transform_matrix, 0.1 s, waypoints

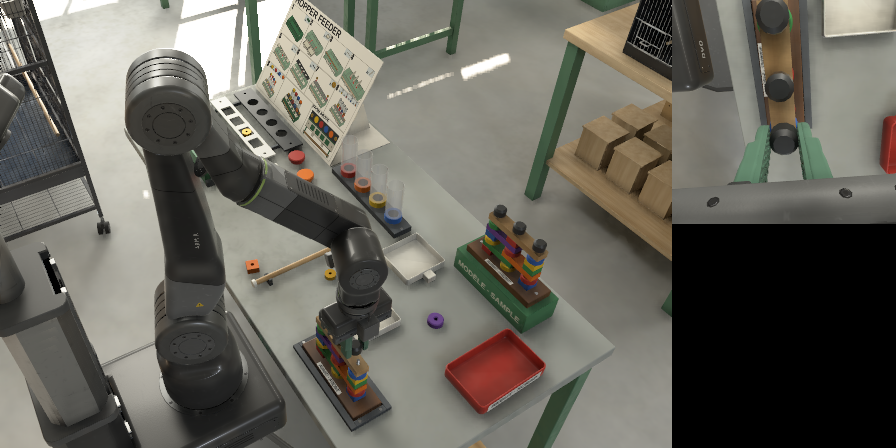R 294 -150 157, 0 1 -100, 100 2 0, 24. Base. Camera -89 -707 1143, 37 60 -71, 86 -51 1
matrix: -0.019 1.000 0.003 0.294 1.000 0.019 0.006 -0.150 0.006 0.004 -1.000 0.157; gripper: 0.024
base: 0.000 0.000 0.000

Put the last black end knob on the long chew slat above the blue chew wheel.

matrix: -0.019 1.000 0.003 0.294 1.000 0.019 0.003 -0.162 0.003 0.003 -1.000 0.152; gripper: 0.000
base: 0.000 0.000 -0.001
